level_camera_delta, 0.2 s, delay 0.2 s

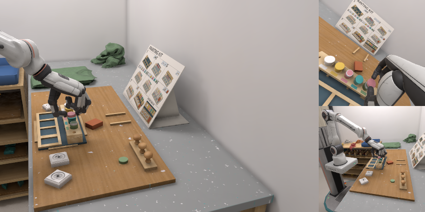R -307 513 1052, 3 100 0, 94 -3 35, 14, tips 24 41 154, 25 90 157, 9 63 92, -14 60 82, -31 58 74. Base. Camera 1416, 2 40 92, 100 -4 0

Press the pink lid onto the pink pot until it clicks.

R476512574501500500486t500503499i500497499m500500500r500500500l501500500 B500500500
